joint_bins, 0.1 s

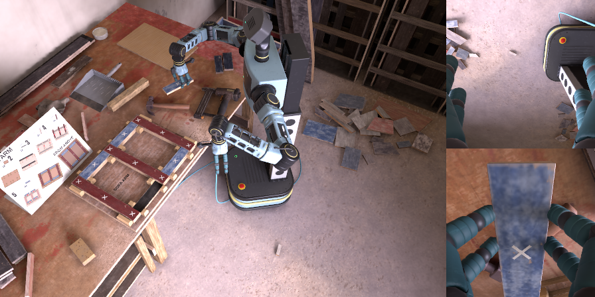R joints 64 50 -60 112 78 -106 -62, 440 -202 924, 0 -1 -100, -48 88 -1, 43, tips 18 -29 130, 19 30 131, -19 30 131, -19 -29 130. L joints -59 79 87 123 101 -116 115, 310 422 1042, 0 0 -100, 0 -100 0, 112, tips 19 66 131, 19 -66 131, -19 -66 131, -19 66 131. Torso joints 653. Base. Camera 409 1336 2382, -7 -58 -81, -99 14 -1

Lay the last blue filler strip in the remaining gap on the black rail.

136 115 117 123 130 131 121 63 128 128 128 128 128 128 128 128 128 128 128 128 128 128 128 128 128 128 128 255 128 128 128 128 128 128 128 128 128 128 128 128 128 128 128 128
